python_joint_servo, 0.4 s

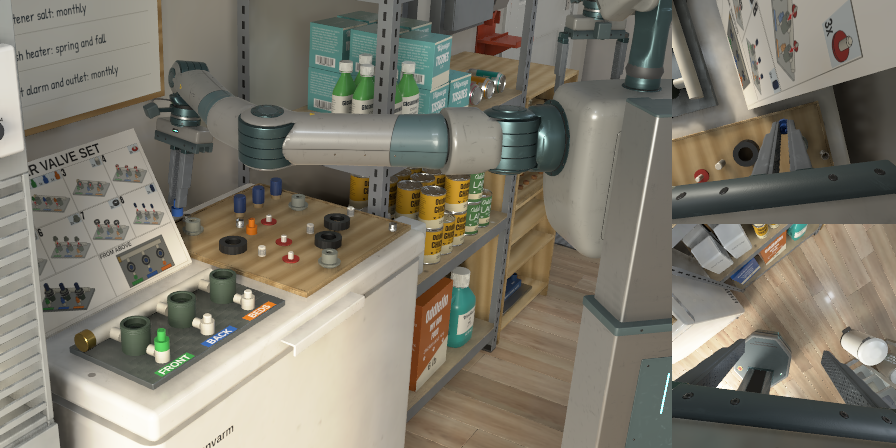R joints 112 35 -82 110 -65 103 -100, 504 -140 1162, 0 0 -100, 0 -100 0, 128. L joints 84 85 -79 72 79 -98 113, 438 808 960, -9 13 -99, 80 60 1, 12. Torso joints 676. Base. Camera -1382 915 1691, 89 -22 -40, -23 -97 4
right.servo_j([1.957, 0.607, -1.426, 1.924, -1.138, 1.790, -1.752])
right.gripper.move(0.128)
left.servo_j([1.468, 1.488, -1.376, 1.261, 1.382, -1.708, 1.969])
left.gripper.move(0.012)
torso.move(0.676)
base.move(0.000, 0.000, 0.000)

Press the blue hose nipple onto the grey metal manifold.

right.servo_j([1.957, 0.604, -1.418, 1.918, -1.136, 1.799, -1.752])
left.servo_j([1.573, 1.733, -1.473, 1.627, 1.421, -1.696, 1.771])
left.gripper.move(0.000)
torso.move(0.673)
